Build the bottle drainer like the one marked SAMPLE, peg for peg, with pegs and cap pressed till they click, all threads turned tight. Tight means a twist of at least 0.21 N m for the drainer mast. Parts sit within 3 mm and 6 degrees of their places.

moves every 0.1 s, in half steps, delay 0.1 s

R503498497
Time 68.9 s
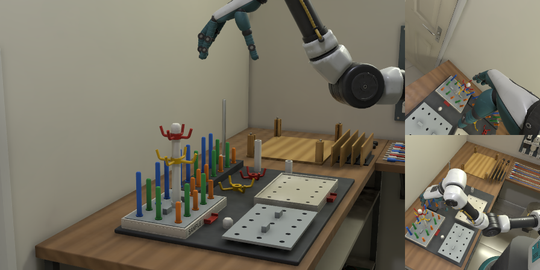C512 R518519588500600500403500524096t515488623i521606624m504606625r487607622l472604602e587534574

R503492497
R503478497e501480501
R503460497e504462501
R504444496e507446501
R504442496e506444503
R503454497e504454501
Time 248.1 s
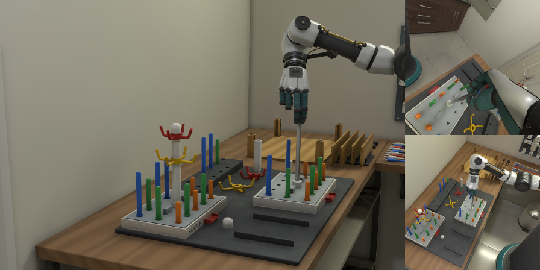C512 R569567649500600500487500401007t515537625i524560625m507559625r490540566l479539560e642529646

hold
R504496496500512500500t501507498r500500497l501500497
R506496497500532500500t501509497i500497499m500496498r500500497l501500497
R506496497500548500500t501511497i500496499m500495498
R506496497500560500500r500500497l500500498
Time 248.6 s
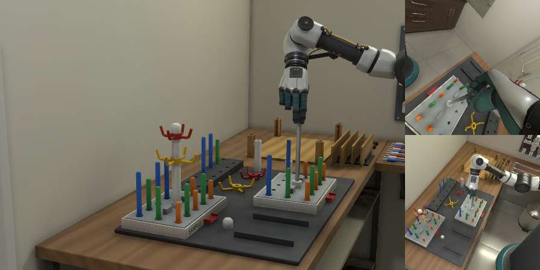C512 R569567649500600500473500404004t514538624i523558625m506557625r490540561l479539555e646539648

R504496496500572500500t502510497i499497499l500500498
R504496496500580500500r500501497
R505496494500584500500i499496499m500494498l500501498
R504496496500584500500t504512496i499495498m500493497
R503496494500586500500t504513495i499494498r500501498
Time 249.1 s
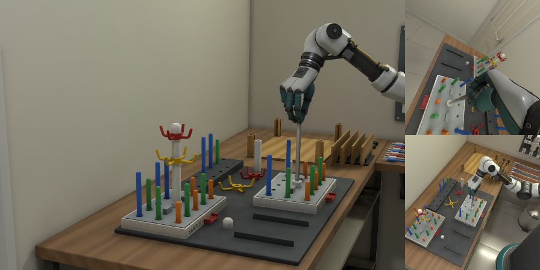C512 R570567649500600500425500433003t513539624i523558625m506557625r490541558l479539553e654554647

R503496494500586500500t505514495m500492496l500501499
R503496494500586500500r499501499
R503496494500584500500r499501499l500501499
R503496494501586499500
R501496496501586499500
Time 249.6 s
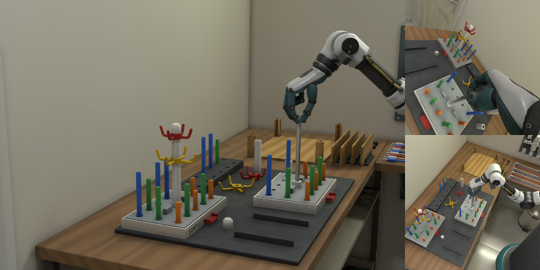C512 R570567649499600499400499508002t514540623i524558625m506557625r490542556l478541551e658563631

R501496496501586499500i498493498r500501500l500501500
R501496496501584499500
R501496496501584499500
R501496496501586499500t504512496i498494498m500493497
R501496496501586499500t504509497i499495498m500494498
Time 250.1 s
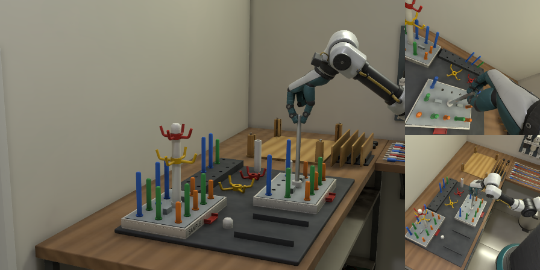C512 R570568648500600499432500573002t514540624i524558625m506556625r490543556l478542551e654558618

R500496497501586499500
R500496497500586500500
R501496499500584500500
R501496499500578500500
R501496499500568500500
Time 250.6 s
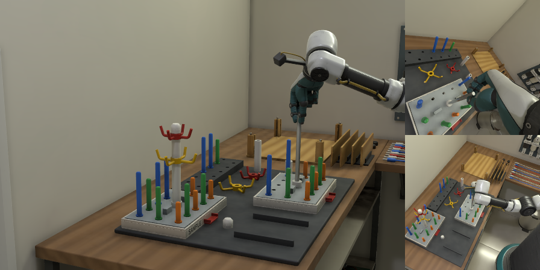C512 R569568648500600500492500600003t514539624i524557625m507556625r490543556l478542551e646547615

R501494499500544500500
R504494498
hold
R504496498
Rt504511496
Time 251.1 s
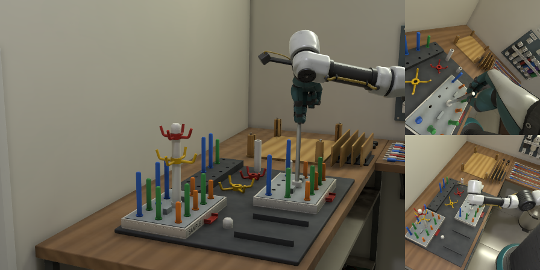C512 R569567648500600500524500597003t515539624i524557625m507556625r490543556l478542551e641536616

Rt502505498i499498499m500498499
R504494498t500499500i500501500m500501500
Rt500498500i500502500m500503500
Rt500496500i500504500m500504500
hold
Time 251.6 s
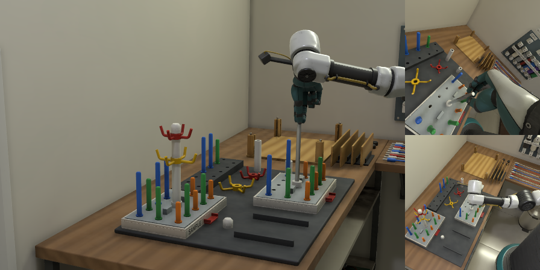C512 R569567648500600500524500597007t514536624i524559625m507557625r490543556l478542551e641536616

Rm500502500
Rt500498500i500499500m500502500r500500503l501499503
Ri500499500m500502500r500499504l500499503
R503498497500482500500r500497505l501498506
R503498497500452500500t501499500r500498505l500499503
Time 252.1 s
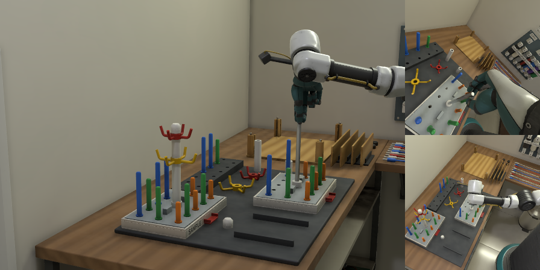C512 R569567648500600500523500597013t514533624i524561625m507561625r490542559l478541554e642537616

R503500497500428500500i500501500r500500504l500500503
R506496497501416501500r500501503l500500502
R506496497501410501500r500500502
R506496500500406500500r500500502
R504496501500406500500l501500501
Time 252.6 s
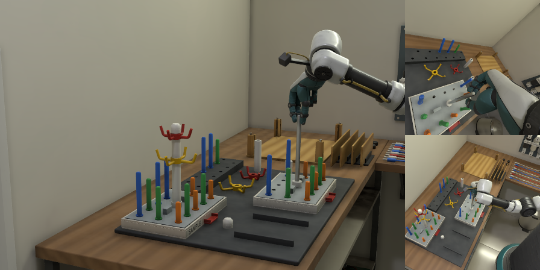C512 R569567648500600500467500594015t515532624i524562625m507562625r490541564l478540558e650553615

R503496500500406500500r500500501
R503498500500406500500
R503496500500406500500l500499501
R503496500500406500500
R503496500500406500500
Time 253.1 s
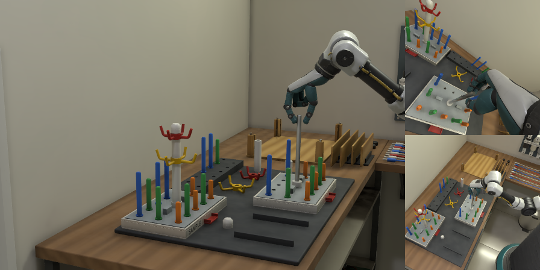C512 R570568648500600500405500532015t515532624i524562625m507562625r490541566l479539559e657563628

R503496500500406500500
R501496499499408501500
R501496499499406501500
R503496500499406499500
R501496501499406499500
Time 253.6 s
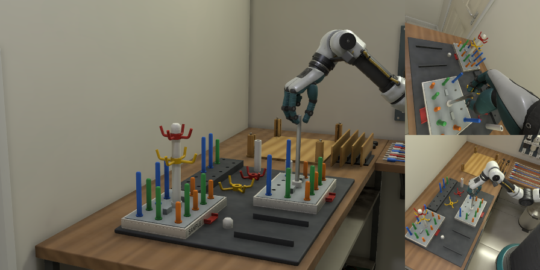C512 R570568649500600501408500461015t515532624i524562625m507562625r490541566l478539560e657559642

R500496500499406499500
R500496500499412501500
R501494499499424501500
R503496497500438500500
R503496497500446500500
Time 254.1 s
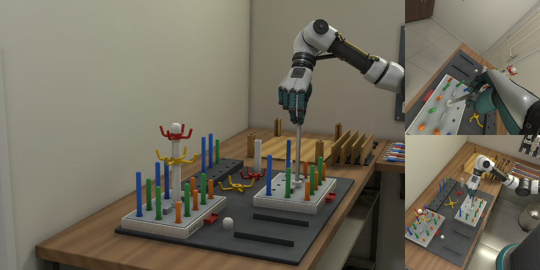C512 R569568649500600500460500408015t515532624i524562625m507562625r490541566l478539560e647542648

R503494497500462500500
hold
R504496498501496501500
hold
hold
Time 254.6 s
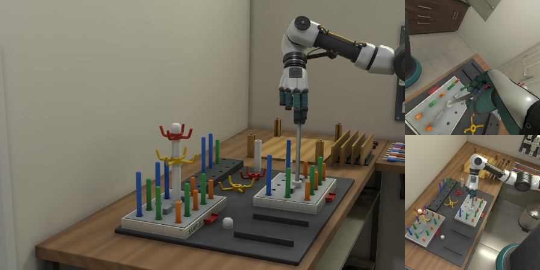C512 R569567649500600500487500401015t515532624i524562625m507562625r490541566l478539560e642529646

Rt500503500i500497500m500495500
hold
Rt500503501i500497501m500495500
Rt500503501i500497501m499500500
Rt500504500i500496500
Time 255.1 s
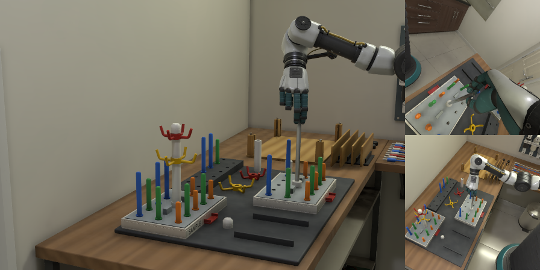C512 R569567649500600500487500401009t515535624i524559625m507558626r490541566l478539560e642530646

Rt500506500i500494500
Rt500502499i499498499m500499499
Rt500506498i499496499m500496499r500500499l501500499
Rt501510496i498495498m500494498r500500497l501500497
Rt501512496i498493498m500494498
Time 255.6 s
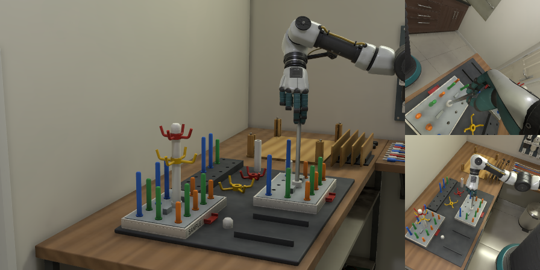C512 R569568649500600500486500401004t515538624i524556626m506558625r490541565l479539558e642530646

R504496496500506500500i498494497r500500497l501500497
R504496496500524500500i499493497m500494497r500500497l501500497
R504496496500542500500t502512496
R506496497500552500500i499494498r500500497l500500498
R504496498500566500500m500494498r500500497l500500498
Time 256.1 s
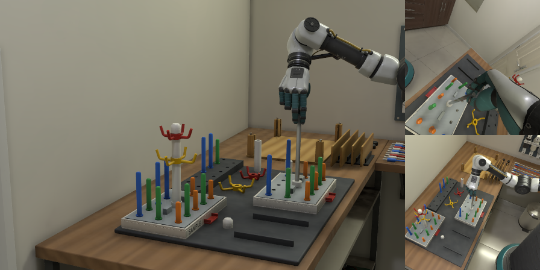C512 R569568649500600500468500405003t514539624i524555625m506558625r490540561l479539555e645537647

R504496496500578500500
R504496496500584500500
R504496496500584500500t504511496m499493497r500501498l500501499
R503496497500586500500t504512496m499492496
R503496497500586500500l500501499
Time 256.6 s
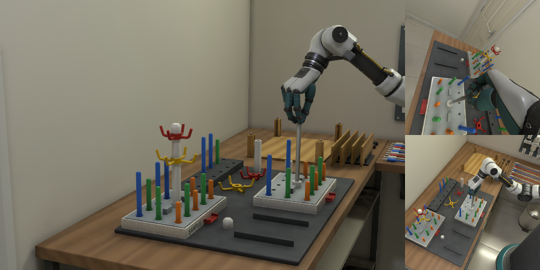C512 R570568649500600500412500453002t514539624i524555625m506558625r490541557l479540552e656558645

R501496496500586500500t504511496m500493497r499501499l500501499
R501496496500584500500
R503496497501586499500
R503496497501586499500t505513496i498494498m500493497r500502499l500501500
R503494497501586499500t504511496
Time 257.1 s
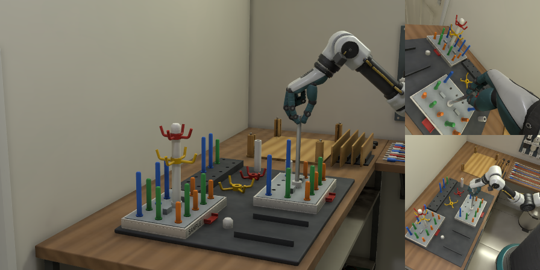C512 R570568648500600499403500525002t514539624i524555625m506557625r490542556l478541551e658563629

R503496497503586500500t504512496
R503496497503586500500t504513495i498493497m500492496
R503496497501586499500t504511496m500493497
R501496499500586500500i498494498
R501494499500586500500
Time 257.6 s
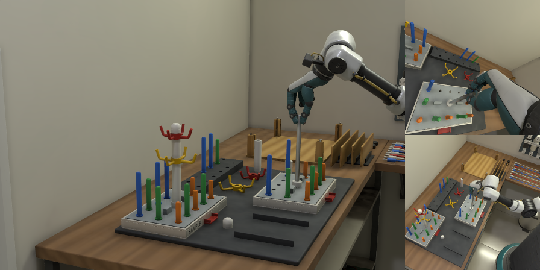C512 R569568648500600500439501579002t515539624i524555625m506558625r490543556l478542551e654559618

R501494499500584500500
R501494499500584500500
R503494497500582500500t504512496i498493497
R503496497500578500500t504511496
R504494498500554500500
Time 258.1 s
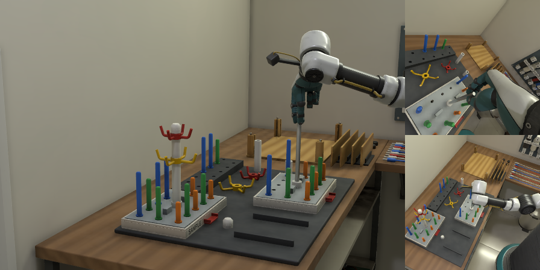C512 R569568648500600500513500599002t515539624i524555625m506557625r490543556l478542551e643540615

R504494498500526500500t504513496
Rt504515495i498492497m499493496
Rt504516494m499492496
Rt504516494
Rt503511496i498494498m500495498
Rt501502500i499499500m500499500
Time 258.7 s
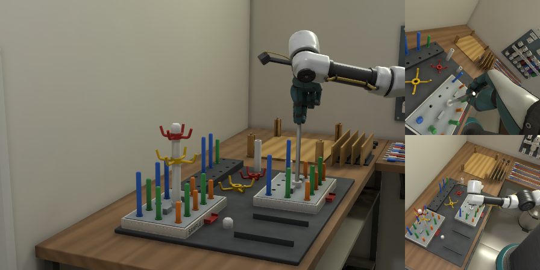C512 R569568648500600500525500597002t515539624i525556626m506556625r490543556l478542551e641535616

Rt500498500i500501500m500502500
Rt500496500i500503500m500504500
Rt500494500i500505500m500506500r500499501l500500501
R504496498t500494499i499505499m501505500r500498504l501498503
Rt500497500m501502500r500499503l500499503
Ri499501500r500498506l501498505
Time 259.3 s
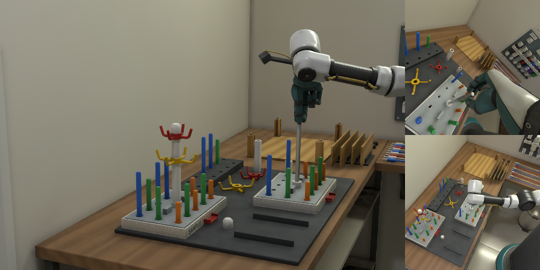C512 R569567648500600500525500597015t515532624i524561625m506562625r490542558l478541553e641535616

R501498496500490500500r500500504l500499503
R503498497500464500500r500500504l500500502
R504500498501438501500r500500502l500500502
R506498497501418501500r500500502
R506496497501410501500r500500502
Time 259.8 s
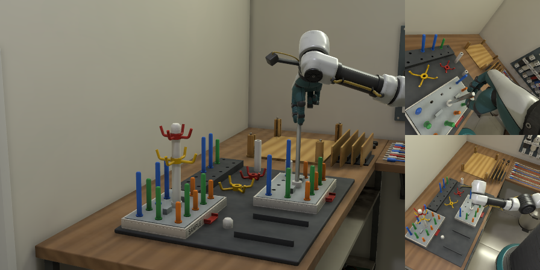C512 R569568648500600500488500599015t515532624i523562625m507562625r490541564l478540558e647548615

R504496498500408500500r500500502l501500501
R504496501500406500500r500499501l501500501
R503496500500406500500
R503496500501406501500
R503496500501406501500
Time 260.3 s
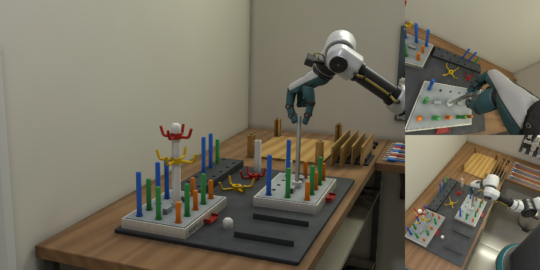C512 R570568648500600500420500560015t515532624i523562625m507562625r490540566l479539559e656561621

R504498498500406500500
R503496500500408500500
R503496500500406500500
R503496500500406500500
R501496499500406500500
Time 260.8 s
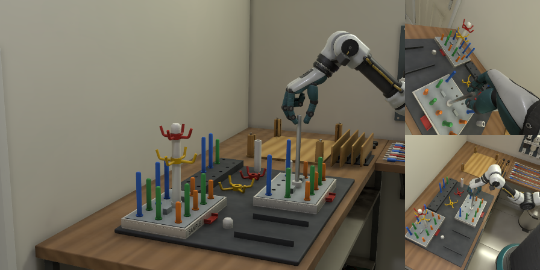C512 R570568649500600500400500490015t515532624i523562625m507562625r490540566l479539559e658563634

R500496500499408499500
R500496500499406499500
R501496501499406499500
R503496500500406500500
R501494499499420501500
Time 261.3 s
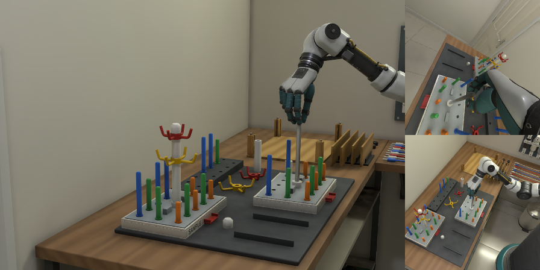C512 R569568649500600501445501417015t515532624i523562625m507562625r490540566l479539559e650547648

R501494496499434501500
R501496499500444500500
R503496497500454500500
R503496497500474500500
hold
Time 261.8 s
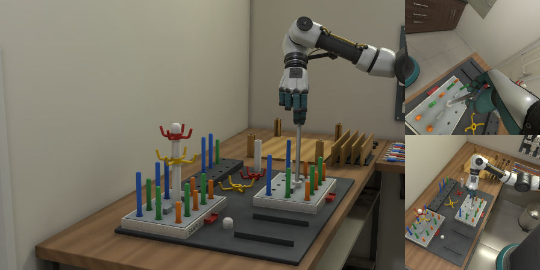C512 R569568649500600499485499401015t515532624i523562625m507562625r490540566l479539559e643531646

R504496498
hold
Rt500504500i500496500m500497500
Rt500505500i500495500m500496500
Ri500494500m500496500
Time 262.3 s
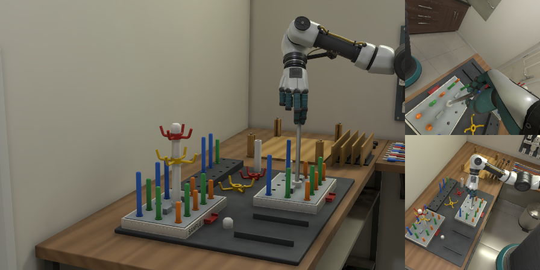C512 R569568649500600500487500401012t515534624i523560626m507561625r490540566l479539559e642529646

Rt500505500i500494500m500496500
Rt500505500i500499500m500495500
Rt500502499i500497499m500499500
Rt500508497i499495498m499497498r500500499l500500499
Rt501512495i498492497m499495497r500500497l500500497
hold
